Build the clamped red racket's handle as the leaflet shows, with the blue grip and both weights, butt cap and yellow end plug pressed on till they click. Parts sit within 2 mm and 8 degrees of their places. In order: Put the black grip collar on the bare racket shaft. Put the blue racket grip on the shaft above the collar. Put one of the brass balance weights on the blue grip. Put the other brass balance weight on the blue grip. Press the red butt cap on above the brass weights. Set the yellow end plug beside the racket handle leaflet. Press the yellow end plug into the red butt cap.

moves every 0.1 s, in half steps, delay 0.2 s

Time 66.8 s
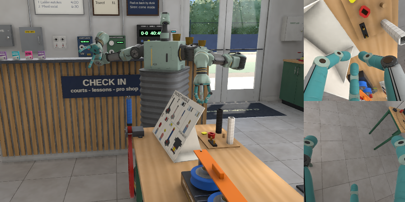C514 R393538698473559424408507538142t500418647i571541647m429541647e391547795 L572590595502597477597504524018t500517646i514492647m485492647e631539644

L544638468526498502500
L532634476524498502500
L522622484520498502500
L512604492514498502500
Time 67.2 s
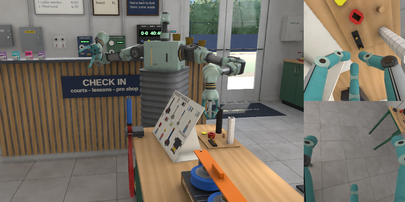C514 R393538698473559424408507538142t500418647i571541647m429541647e391547795 L581610588501599490597501526018t500517646i514492647m485492647e630547644

L506578498510498502500
L502546502
hold
L500506502
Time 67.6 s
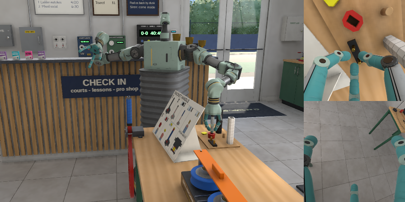C514 R393538698473559424408507538142t500418647i571541647m429541647e391547795 L583628586500600499596500527018t500517646i514492647m485492647e624554642

hold
hold
hold
hold
